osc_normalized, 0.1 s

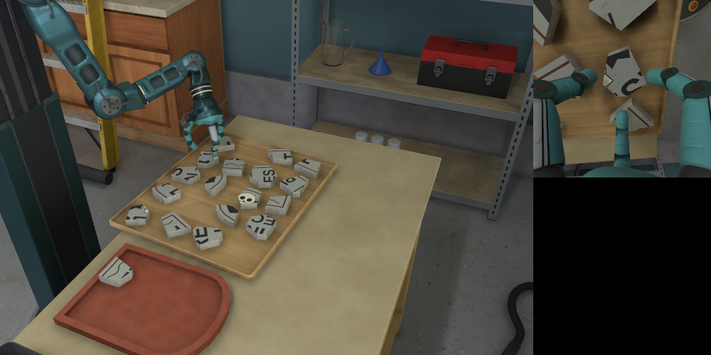R 319 275 64, 0 -1 -100, -79 61 -1, 68, tips 0 -42 152, 36 21 153, -37 21 152. Base. Camera 1062 -829 899, -36 72 -59, 90 44 -2

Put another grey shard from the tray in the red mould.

[-0.002, 0.003, -0.001, 0.003, -0.002, -0.004, 0.09, 0.000, 0.000, 0.000, 0.000, 0.000, 0.000, 0.000, 0.000, 0.000, 0.000, 0.000, 0.000]
